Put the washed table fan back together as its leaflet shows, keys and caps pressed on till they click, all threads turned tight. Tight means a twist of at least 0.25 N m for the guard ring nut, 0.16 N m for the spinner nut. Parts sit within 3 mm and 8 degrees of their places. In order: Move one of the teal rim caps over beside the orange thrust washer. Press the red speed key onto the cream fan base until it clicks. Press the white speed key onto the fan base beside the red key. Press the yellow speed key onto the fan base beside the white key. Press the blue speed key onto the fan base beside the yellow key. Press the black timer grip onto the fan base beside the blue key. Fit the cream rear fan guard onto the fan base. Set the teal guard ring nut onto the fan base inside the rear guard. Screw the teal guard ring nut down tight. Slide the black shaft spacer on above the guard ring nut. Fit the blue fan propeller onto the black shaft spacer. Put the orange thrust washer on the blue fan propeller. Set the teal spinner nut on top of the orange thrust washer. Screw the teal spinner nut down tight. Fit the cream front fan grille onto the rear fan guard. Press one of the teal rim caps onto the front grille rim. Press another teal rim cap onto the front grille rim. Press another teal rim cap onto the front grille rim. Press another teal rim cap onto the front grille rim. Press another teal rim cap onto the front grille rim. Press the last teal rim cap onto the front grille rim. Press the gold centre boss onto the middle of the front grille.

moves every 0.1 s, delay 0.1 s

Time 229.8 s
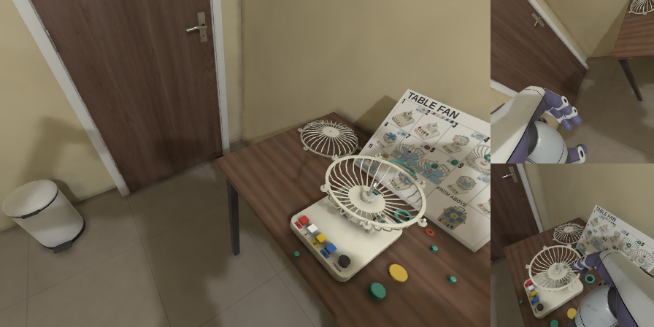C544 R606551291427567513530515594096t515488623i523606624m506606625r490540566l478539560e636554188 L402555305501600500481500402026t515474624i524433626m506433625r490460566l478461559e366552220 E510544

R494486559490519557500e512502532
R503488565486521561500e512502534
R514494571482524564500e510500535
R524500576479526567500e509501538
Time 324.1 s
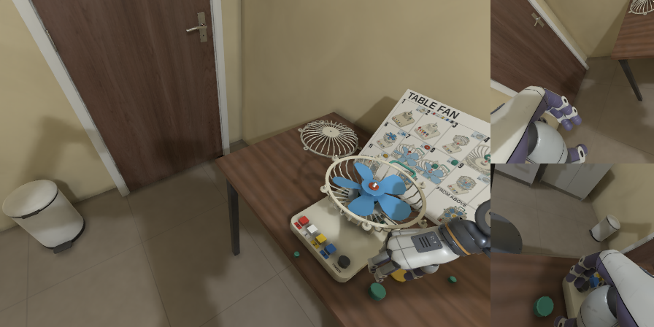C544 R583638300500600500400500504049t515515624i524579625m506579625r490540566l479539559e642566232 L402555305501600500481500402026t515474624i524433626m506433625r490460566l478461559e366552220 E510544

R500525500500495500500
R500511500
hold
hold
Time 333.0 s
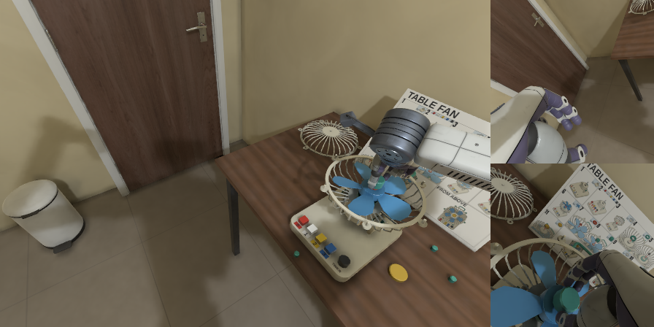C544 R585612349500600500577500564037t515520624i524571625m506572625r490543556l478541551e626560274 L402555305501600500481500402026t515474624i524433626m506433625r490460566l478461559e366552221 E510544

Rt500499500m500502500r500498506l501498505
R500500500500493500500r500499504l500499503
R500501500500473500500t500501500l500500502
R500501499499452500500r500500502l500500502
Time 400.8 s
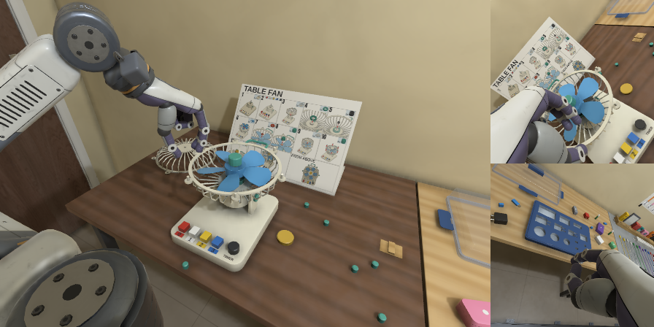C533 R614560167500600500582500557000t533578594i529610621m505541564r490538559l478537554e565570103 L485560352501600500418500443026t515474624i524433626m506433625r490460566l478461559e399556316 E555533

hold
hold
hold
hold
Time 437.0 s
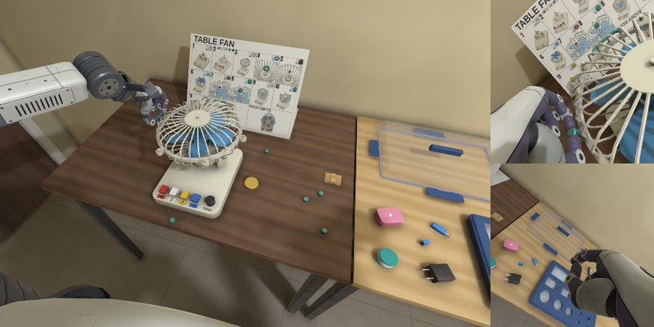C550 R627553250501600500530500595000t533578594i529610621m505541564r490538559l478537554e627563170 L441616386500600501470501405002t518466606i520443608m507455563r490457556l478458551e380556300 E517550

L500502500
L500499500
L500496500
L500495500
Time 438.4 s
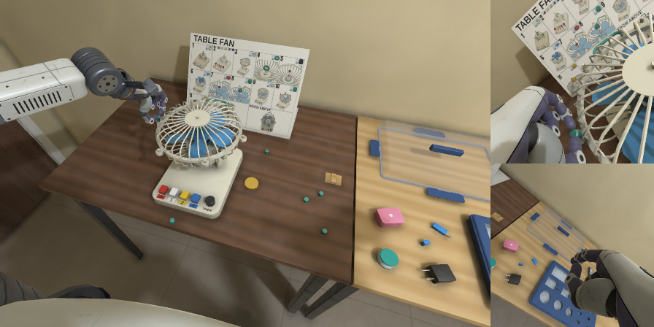C550 R627553250501600500530500595000t533578594i529610621m505541564r490538559l478537554e627563170 L441615385500600500470500405005t518469607i519441609m507455563r490457556l478458551e380555299 E517550

Lt499502499i498494499r500501505l500501503
Li499499499m500500506r500501503l501502505
Lm500500506r500499504l500500503
Ll500500503
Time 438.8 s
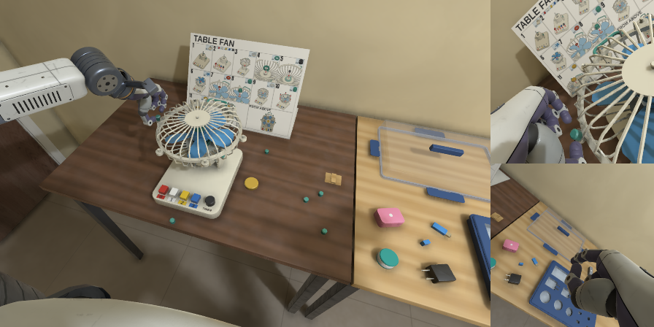C550 R627553250501600500530500595000t533578594i529610621m505541564r490538559l478537554e627563170 L441615385500600500470500405015t517474607i517432608m507456570r490459561l478460556e380555299 E517550

Lr500499503l500500502
Lr500500502
hold
Lr500501501l501500501
Lr500501501
L500493500
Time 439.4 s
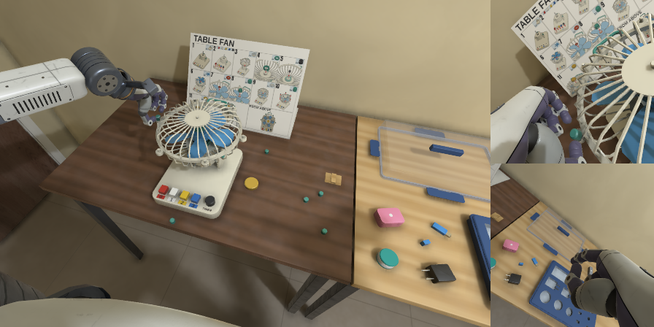C550 R627553250501600500530500595000t533578594i529610621m505541564r490538559l478537554e627563170 L441615385500600500470500405014t517474606i517432607m507456574r490459565l478460559e380555299 E517550

L500481500l500501501
L506470500500498500500r500500501
Re500500500 L516466501500495500500e506490508
L533472502500491500500e515491521
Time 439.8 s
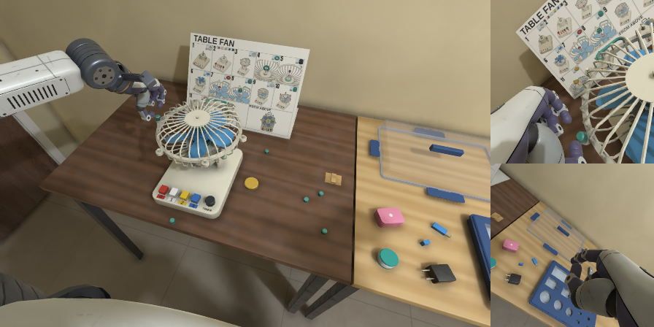C550 R627553250501600500530500595000t533578594i529610621m505541564r490538559l478537554e627563170 L442607385500600500471500404014t517474606i517432607m507456574r490460566l478461560e381553300 E517550

L549481504500486500500e525492532
L560491505500484500500e536494541
L564495506500483500500e543493544
L564497506500484501500
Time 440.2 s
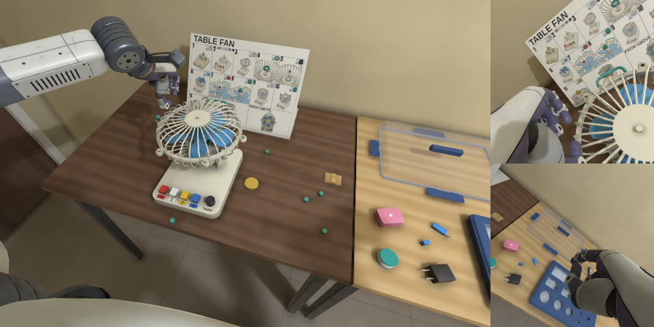C550 R627553250501600500530500595000t533578594i529610621m505541564r490538559l478537554e627563170 L457601386501600500485500401014t517474606i517432607m507456574r490460566l478461560e388551309 E517550

L564497505500485500500
L565498504500486500500
L564498505500486500500e562495534
L563501505500486500500e566495530
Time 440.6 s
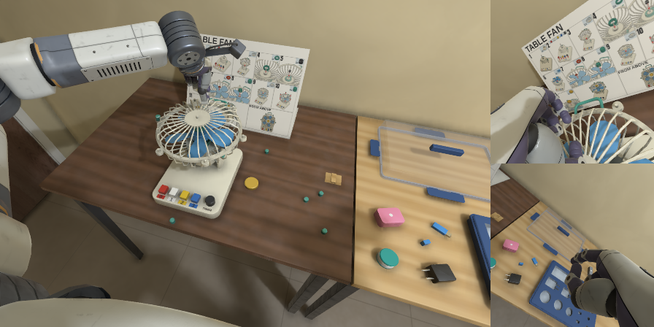C550 R627553250501600500530500595000t533578594i529610621m505541564r490538559l478537554e628563170 L484599388500600500507500400014t517474606i517432607m507456574r490460566l478461560e413549327 E517550

L563503505500485500500
L561512504501483500500
L558521504501482500500
L549535504500481500500
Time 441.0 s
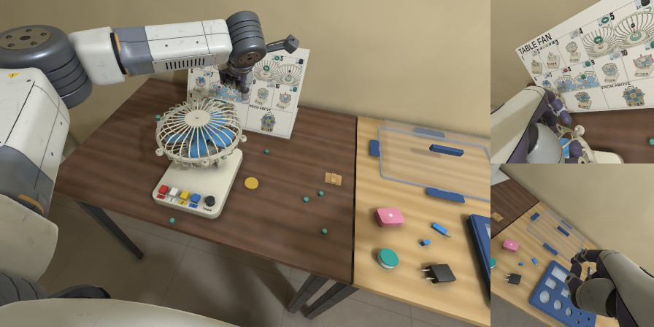C550 R627553250501600500530500595000t533578594i529610621m505541564r490538559l478537554e627563170 L507602389500600500528500404014t517474606i517432607m507456574r490460566l478461560e439551335 E517550

L539546503500482500500e559523503
L525555502500483500500e547527499
L514560501501484500500e537531496
L505563500500485500500e530535494
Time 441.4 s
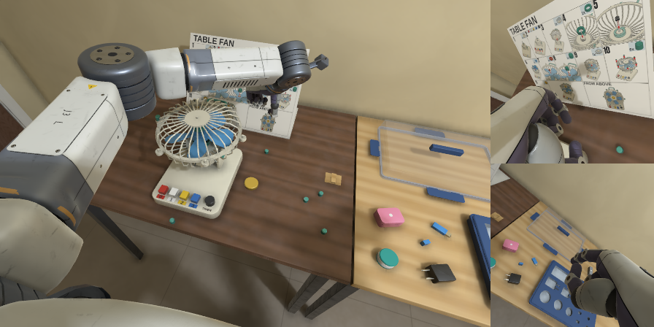C550 R627553250501600500530500595000t533578594i529610621m505541564r490538559l478537554e627563170 L520616390500600500547499412014t517474606i517432607m507456574r490460566l478461560e455557336 E517550

L501564500500486500500e527534492
L499559500500487500500e524533490
L500551500501489500500e523530489
L500535500501492500500
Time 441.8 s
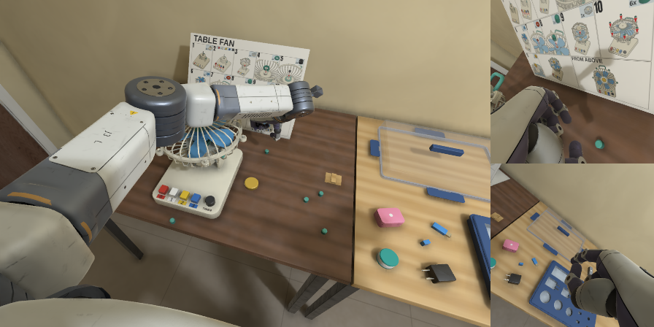C550 R627553250501600500530500595000t533578594i529610621m505541564r490538559l478537554e627563170 L521642390500600499564499423014t517474606i517432607m507456574r490460566l478461560e468573331 E517550

L500518499
hold
hold
hold
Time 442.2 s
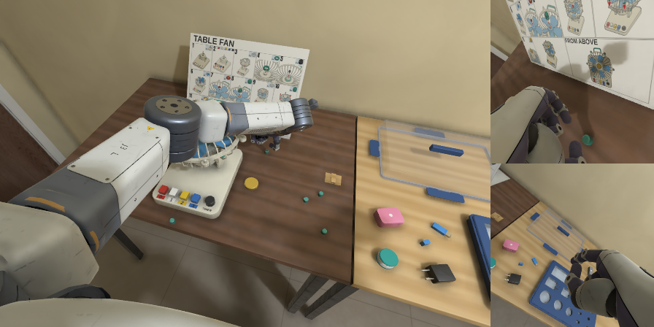C550 R627553250501600500530500595000t533578594i529610621m505541564r490538559l478537554e627563170 L521649390500600500568500427014t517474606i517432607m507456574r490460566l478461560e470576330 E517550

L501511500
L502522500
L502529499
L501525500
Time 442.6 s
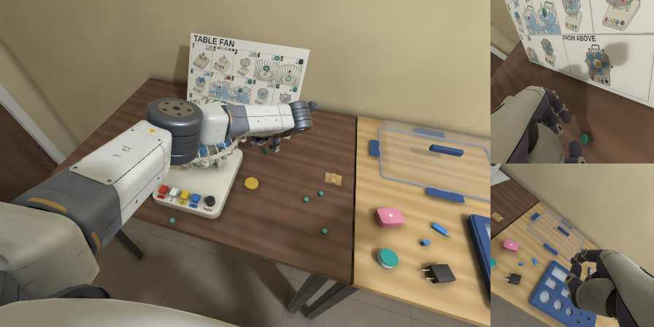C550 R627553250501600500530500595000t533578594i529610621m505541564r490538559l478537554e627563170 L522653390500600500568500427014t517474606i517432607m507456574r490460566l478461560e472578329 E517550

L500515500
hold
hold
L500500500t500495500i500505500
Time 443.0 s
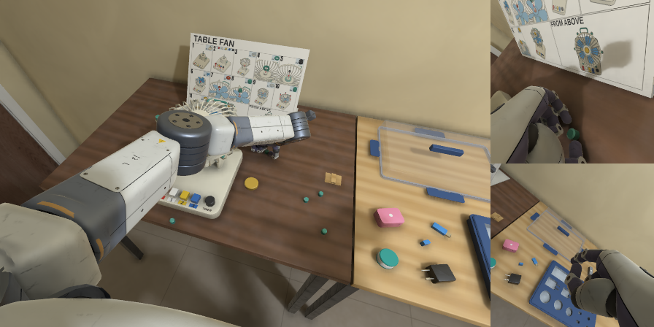C550 R627553250501600500530500595000t533578594i529610621m505541564r490538559l478537554e627563170 L522659390500600500568500427014t517474606i517432607m507456574r490460566l478461560e474582327 E517550

hold
hold
Li501505500
hold
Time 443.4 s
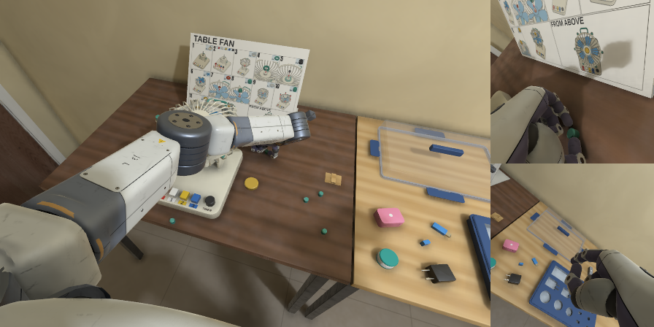C550 R627553250501600500530500595000t533578594i529610621m505541564r490538559l478537554e627563170 L522659390500600500568500427007t517469607i518437608m507456574r490460566l478461560e474582327 E517550

Lt501499500i501505500
Lt500497500i500505500
Li500505500
Lt500500499i500501499
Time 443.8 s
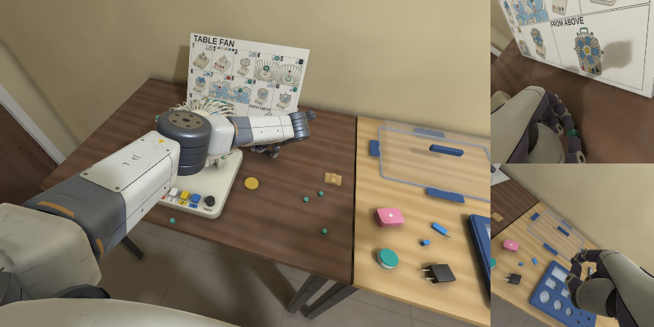C550 R627553250501600500530500595000t533578594i529610621m505541564r490538559l478537554e627563170 L522659390500600500568500427003t517467607i518442608m507456574r490460566l478461560e474582327 E517550

Lt501497497i501503497m500500498r500500498l501499498
Lt501493496i501506496m500500497r500500497l501500497
Lm500500497l501500497
Lt500493498i501508497m500500497r500500497l501500497
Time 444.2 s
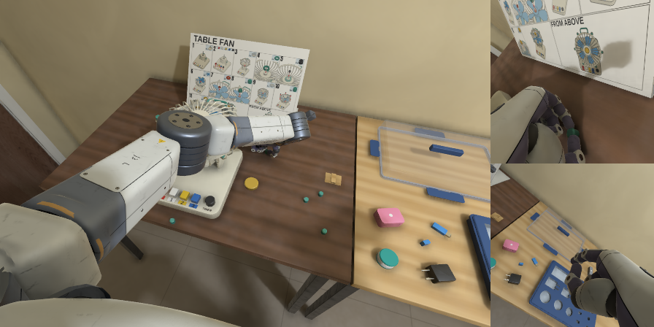C550 R627553250501600500530500595000t533578594i529610621m505541564r490538559l478537554e627563170 L522659390500600500568500427002t518466606i518442607m507456572r490460564l479461558e474582327 E517550

Lt500493497m500500497r500500497
Lm500500497r500500497l500500498
Li502508496m500500497r500500497l500500498
hold
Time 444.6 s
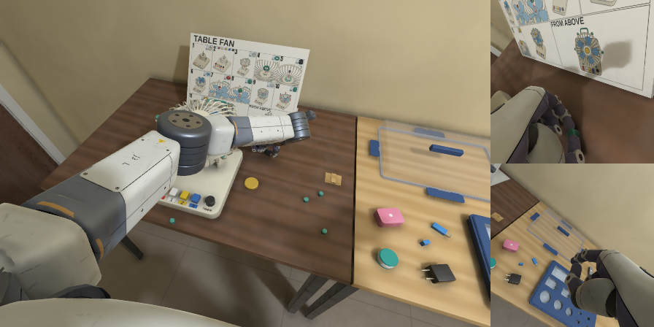C550 R627553250501600500530500595000t533578594i529610621m505541564r490538559l478537554e627563170 L522659390500600500568500427002t518466606i518442608m507456567r490460560l479461555e474582327 E517550

Lm500500497r500499497l500499498
hold
Lm500500497l500499498
L500501500m500499498r499499498
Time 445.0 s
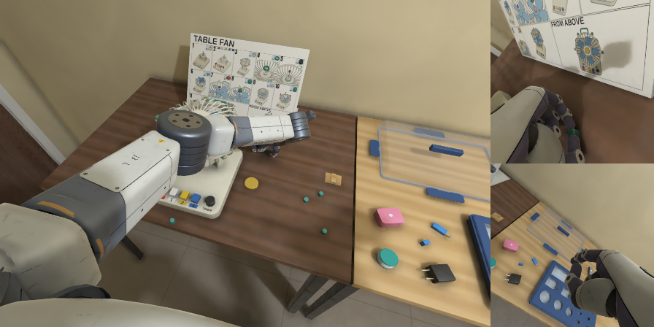C550 R627553250501600500530500595000t533578594i529610621m505541564r490538559l478537554e627563170 L522659390500600500568500427002t517466606i519443608m507456564r490459558l479460552e474582327 E517550

hold
hold
L500491500500503500500i501508495r500498499l500499499
L500481501500505500500
L495468510500509500500e481480513
